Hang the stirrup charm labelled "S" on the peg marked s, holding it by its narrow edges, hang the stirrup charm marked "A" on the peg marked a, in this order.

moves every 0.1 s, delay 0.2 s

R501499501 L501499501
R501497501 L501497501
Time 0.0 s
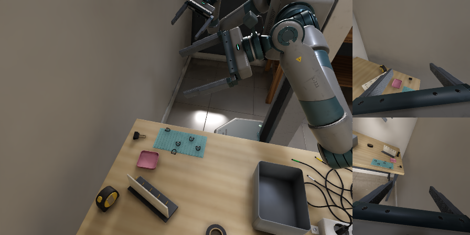C545 R510617512440543432420469551128e566660600 L505588382411545510493466594128e612618338

R501493501e500494500 L501492501e500494500
R502487501e501488500 L502486501e500487500
R502479501e501481500 L502478501e501480500
R502473501e499475500 L502472501e499474500
R501467501e495469499 L502466501e497469499
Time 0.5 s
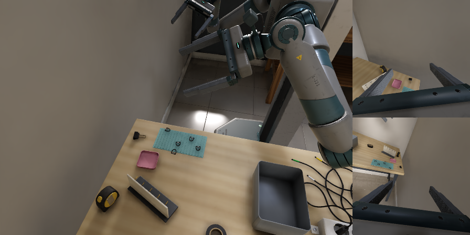C545 R510615512440543432420470551128e566658600 L505587382411545510493466594128e612616338

R501466501e495468499 L501466501e497468499
R501468501e497470499 L501468501e498470499
R501471501e499472500 L501471501e500472500
R502472501e500473500 L502471501e500472500
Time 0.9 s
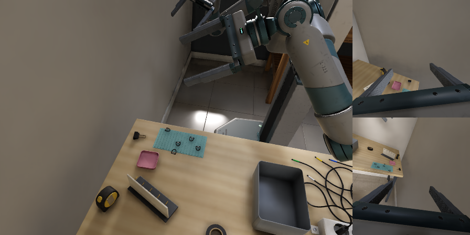C545 R510606512440543432420470551128e565649600 L506577382411545510493466594128e611607338

R502471501e500473500 L502471501e500472500
R502471501e500472500 L502471501e500472500
R501471501e500472500 L501471501e500472500
R501472501e500473500 L501471501e500472500
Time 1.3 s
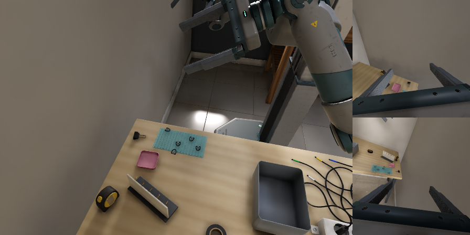C545 R510596512440543432420470551128e565640600 L505567382411545510493466594128e611597338

R501472501e500474500 L502472501e500473500
R501473501e501474499 L502473501e500474500
R501472501e500473499 L502472501e500473500
R502472501e500473499 L502471501e500472500
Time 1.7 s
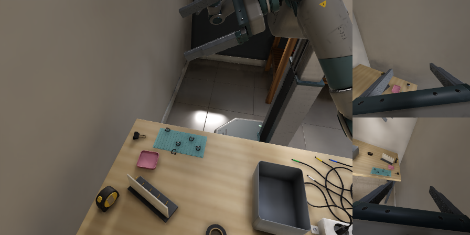C545 R510587512440543432420469551128e565630600 L505558382411545510493466594128e611588338

R502472501e500473500 L501471501e500472500
R502474501e502475500 L501473502e501473500
R501478501e506478500 L501478502e503477501
R501485501e506484500 L502484501e504483501
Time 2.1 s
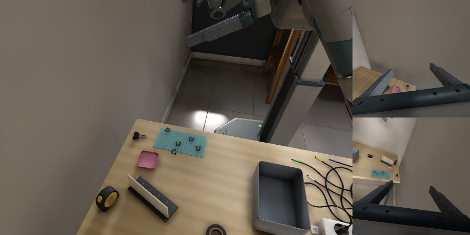C545 R510578512440543432420470551128e565621600 L505549382411545510493466594128e611579338

hold
R502496501
hold
hold
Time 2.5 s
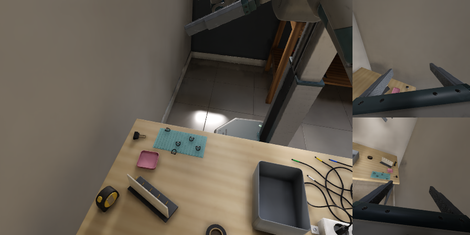C545 R510573512440543432420469551128e566615600 L505544382411545510493466594128e612573338

hold
hold
L499501497
L496505491
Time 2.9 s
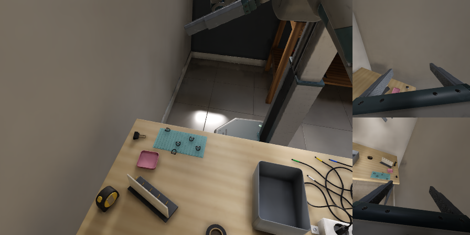C545 R510572512440543432420469551128e566615600 L505544382411545510493466594128e612573338

L490512481499499500500
L485521471499498499500
L480534464499498499500
L479547461499497498500
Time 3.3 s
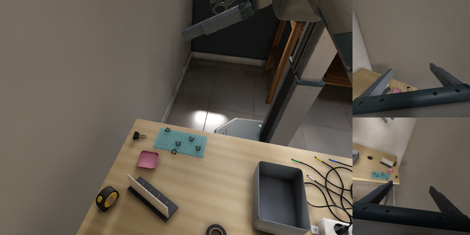C545 R510572512440543432420469551128e566615600 L503546378411545509493467594128e614574339

L482559465498496498500
L486566471497494497500
L491572481497493497500
L495574489496492497494
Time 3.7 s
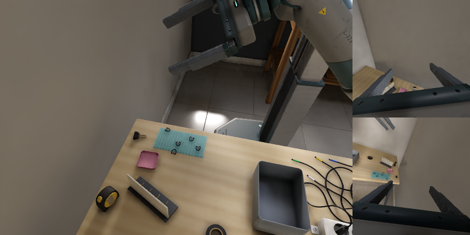C545 R510572512440543432420469551128e566615600 L496562366412547506489468594128e619580341

L499576497496490497500
L501576503495488496485
L503575508495486496500e503533519
L504573511495485495484e496539523
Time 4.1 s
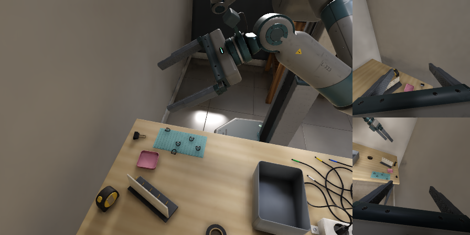C545 R510572512440543432420469551128e566615600 L493587362414551495479473594109e625589346

L506572513496483494500e488545528
L506571515496481493485e481549532
L506570517496479493500e474552538
L506569518496477492485e469555545
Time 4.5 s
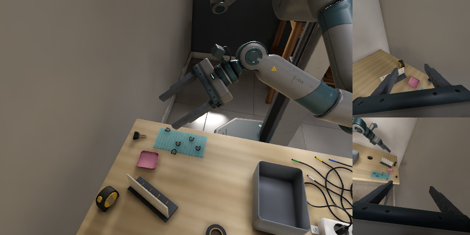C545 R510572512440543432420469551128e566615600 L494612365420555477461480590078e625601353

L505567519497475491500e464555552
L505567519499473490485e460554558
L504567520500472490500e457550563
L504566519502471490486e456544565
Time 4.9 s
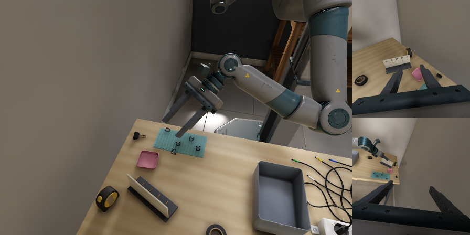C545 R510572512440543432420469551128e566615600 L496636370434561455437488576048e617619367

L503563518503472490500e457536562
L503558515504473491500e459527557
L502549510504477492500e465519547
L502540507504481494500
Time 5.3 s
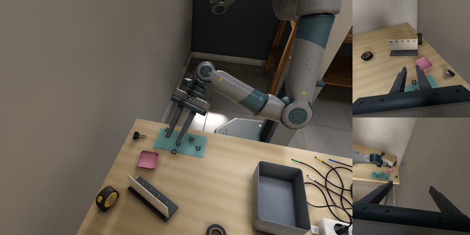C545 R510572512440543432420469551128e566615600 L496658376459568439414495552032e603634388

L501528503503487496500
L501519502502492498500
L501510500501496499500
hold
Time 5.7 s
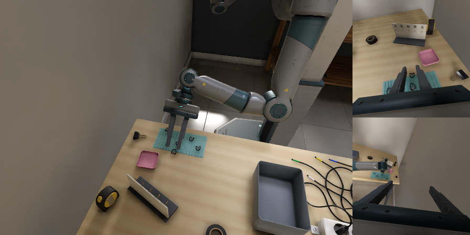C545 R510572512440543432420469551128e566615600 L496671378477572435405499533032e594639402

hold
hold
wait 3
L502497501
hold
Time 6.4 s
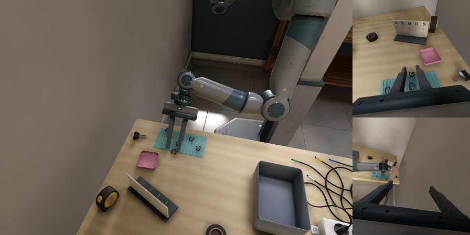C545 R510572512440543432420469551128e566615600 L497674378479573435405500530032e592640403

hold
hold
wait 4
L501501499502501499497
L500504499505503498493
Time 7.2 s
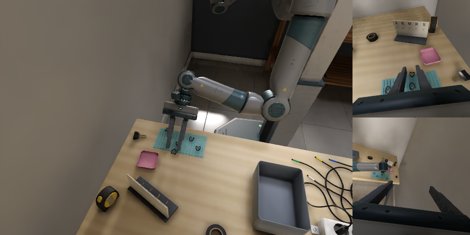C545 R510572512440543432420469551128e566615600 L497673378479573435405500530032e593640403

L500508498508505498500
L500511498509507497500
L500511498507506498500
L501510499505504498500
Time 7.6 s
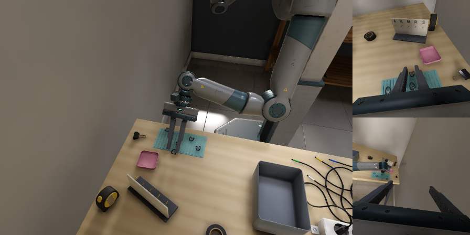C545 R510572512440543432420470551128e566615600 L497675377479576439406500533025e593639402

L501508500
L501506501
L501504501
hold
